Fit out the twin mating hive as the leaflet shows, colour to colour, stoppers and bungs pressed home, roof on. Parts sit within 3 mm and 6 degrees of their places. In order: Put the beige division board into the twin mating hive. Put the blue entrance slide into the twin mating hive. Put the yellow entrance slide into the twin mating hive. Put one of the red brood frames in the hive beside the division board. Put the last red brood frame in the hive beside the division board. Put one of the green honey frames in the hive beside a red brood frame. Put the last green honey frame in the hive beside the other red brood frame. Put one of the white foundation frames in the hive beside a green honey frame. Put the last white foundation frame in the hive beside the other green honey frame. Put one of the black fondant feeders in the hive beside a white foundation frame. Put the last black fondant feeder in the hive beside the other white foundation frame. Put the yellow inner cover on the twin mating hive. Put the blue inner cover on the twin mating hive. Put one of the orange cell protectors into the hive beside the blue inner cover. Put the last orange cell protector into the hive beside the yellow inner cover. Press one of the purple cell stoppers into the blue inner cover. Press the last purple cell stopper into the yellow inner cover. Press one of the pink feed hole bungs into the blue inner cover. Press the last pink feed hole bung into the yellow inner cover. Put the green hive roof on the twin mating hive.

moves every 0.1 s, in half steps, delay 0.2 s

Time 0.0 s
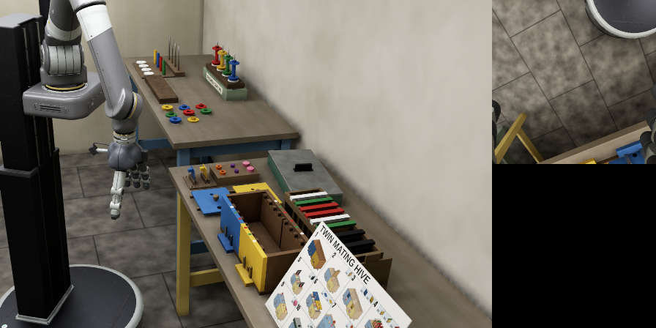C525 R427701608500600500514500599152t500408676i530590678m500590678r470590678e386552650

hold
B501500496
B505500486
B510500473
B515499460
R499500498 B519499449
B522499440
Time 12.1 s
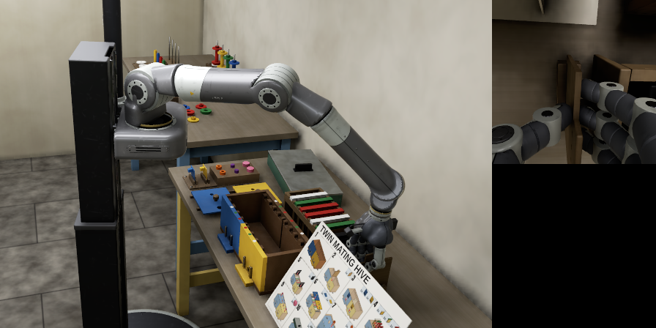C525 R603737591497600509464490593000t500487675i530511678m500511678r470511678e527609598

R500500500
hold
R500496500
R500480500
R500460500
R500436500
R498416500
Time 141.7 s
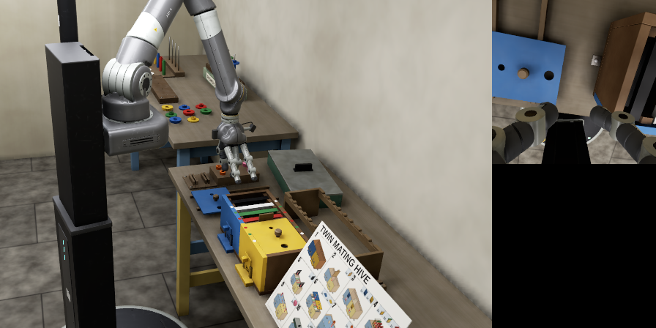C525 R497717696503600495549494413034t500471676i530625657m500528678r470624657e453561711

R468562565
R477580547
R488588525
R496582509e552560521
R500562500
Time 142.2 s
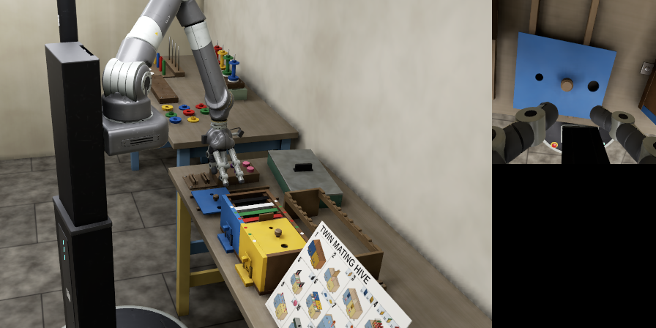C525 R488736715502600495549494413034t500471676i530625657m500528678r470624657e449576726

R500538500
R500518500
hold
hold
R503498499500502500500
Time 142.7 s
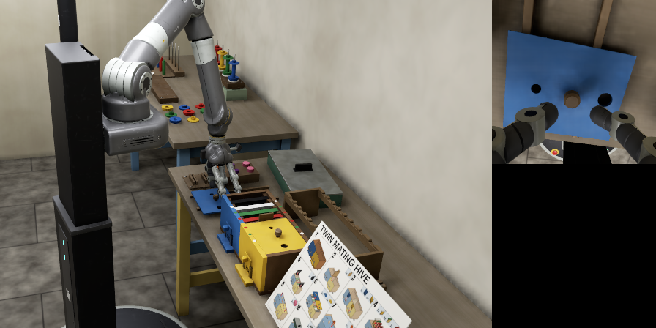C525 R488746715502600495549495413034t500471676i530625657m500528678r470624657e455584728

hold
R500500500
R500502500
R498512499
R499524497
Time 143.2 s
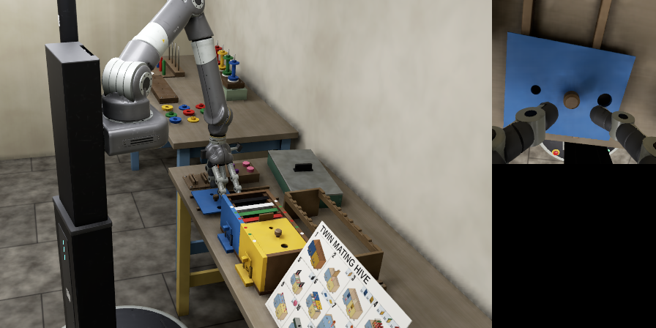C525 R488746715502600495548495412034t500471676i530625657m500528678r470624657e455584728

R501532498
R500532500
R500528500
R500520500
R500510500
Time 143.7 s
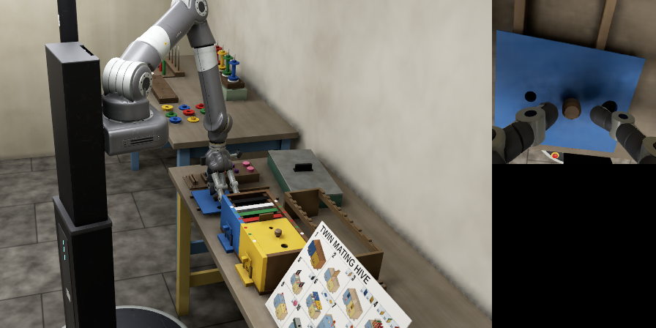C525 R488753714502600495548495412034t500471676i530625657m500528678r470624657e458590730

R500502500
hold
Rt500504500m500495500
Rm500494500
R500500500t500504500
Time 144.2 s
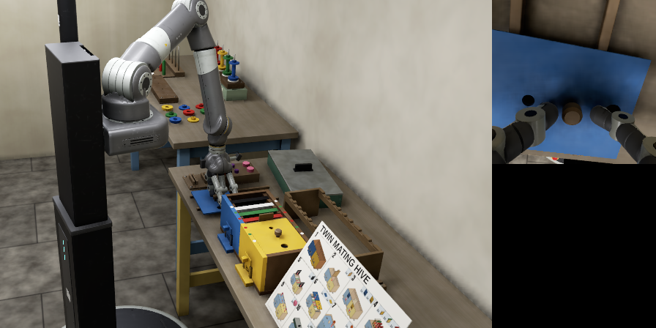C525 R488755714502600495548495412034t500471676i530625657m500528678r470624657e459592731

Rt500504500m500494500
Rt500504500m500494500
Rt500504500m500494500
Rt500501500m500494499
Rt500507498i500497502m500487495r500497502
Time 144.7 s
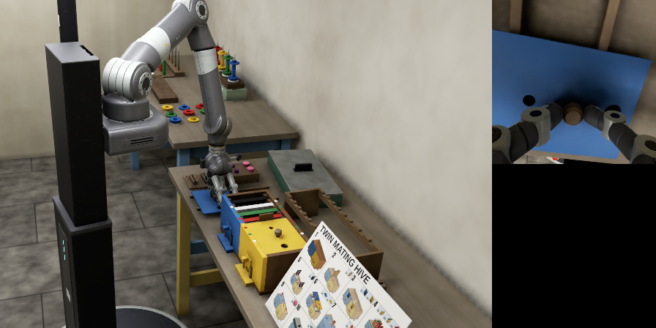C525 R488755714502600495548495412018t500477676i530625657m500518679r470624657e458592731

Rt500516494i500493506m500475488r500493506
Rt500524489i500493506m500466481r500493506
Rt500523490i500492506m500467482r500492506
Rt500523490i500492506m500466482r500492506
Ri500492506r500492506
Ri500492505r500492505
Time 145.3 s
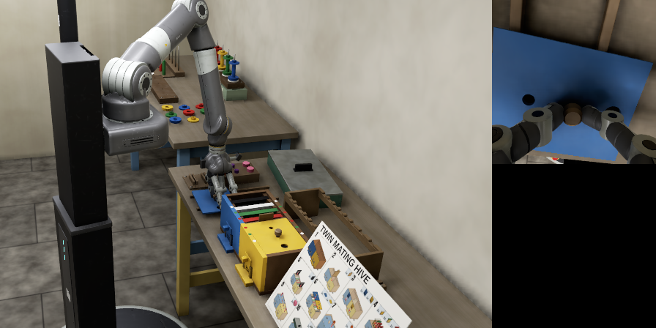C525 R488755714502600495548495412015t500478675i530615664m500516677r470615664e458592731

Ri500492505r500492505
R500496500i500492505r500492505
R500480500i500492505r500492505
R500460500500496500500
R501442498500478500500
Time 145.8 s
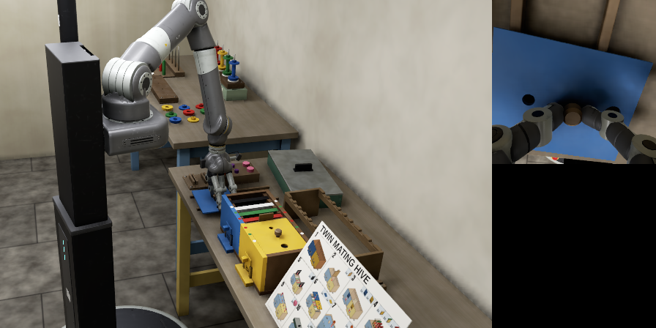C525 R488755714502600495548495412015t500478675i530604672m500516678r470604672e458592731

R500432500500456500500
R498428499500434500500
R499426497500418500500
R500424496499412502500
R504426493499410502500
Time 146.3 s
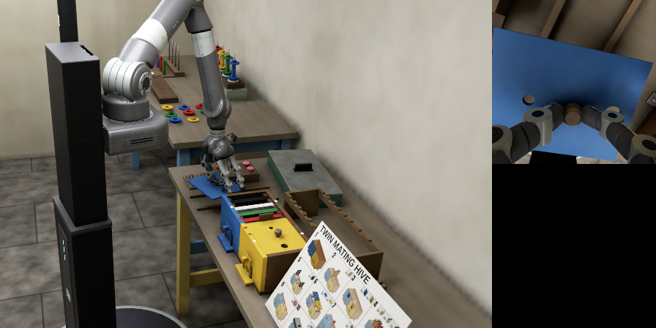C525 R488735714505600497584494445015t500478675i530599675m500516678r470599675e455572721

R508434484500408500500
R515444474500410500500
R524454460499410502500
R531466451499412502500
R536480444500422500500
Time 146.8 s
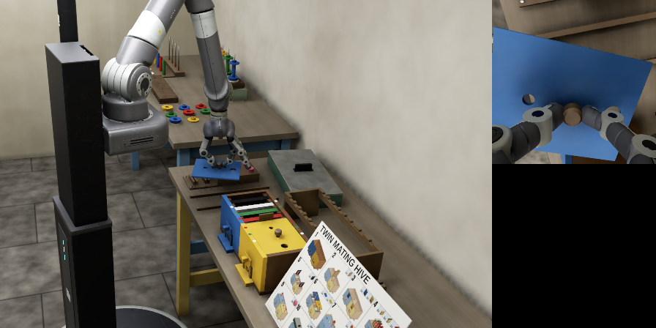C525 R490719710506600502597494522015t500478675i530599675m500516677r470599675e455557706

R539492439500432500500
R538496436500436500500e548496439
R539498434500436500500e543498439
R542498432498434499500e544502433
R548500425498430499500e544504428
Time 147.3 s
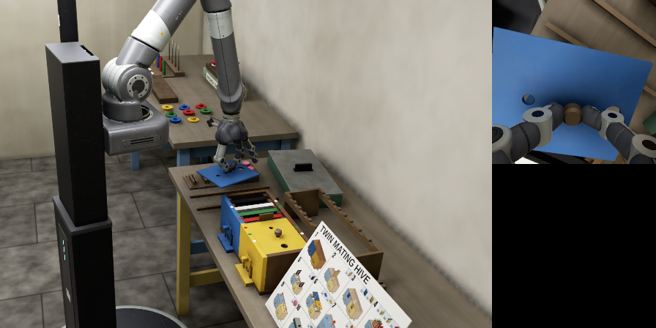C525 R500715694503600505559494581015t500478675i530599675m500516677r470599675e469551685

R550500420500424500500e542506423
R551500418500420500500
R552500416500420500500
R549504422498426499500
R540516437498440499500
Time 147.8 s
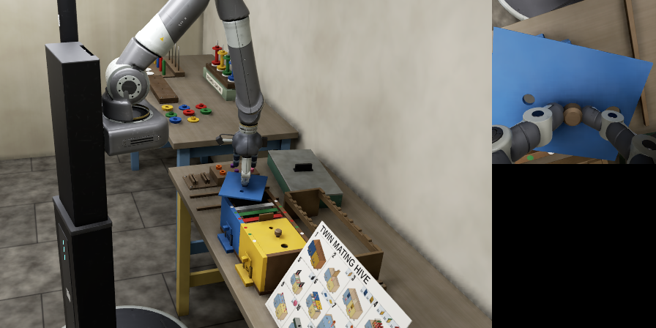C525 R514715673500600506490494599015t500478675i530599675m500516677r470599675e481552664

R526526460500460500500
R512532484500482500500
R502528496
hold
hold
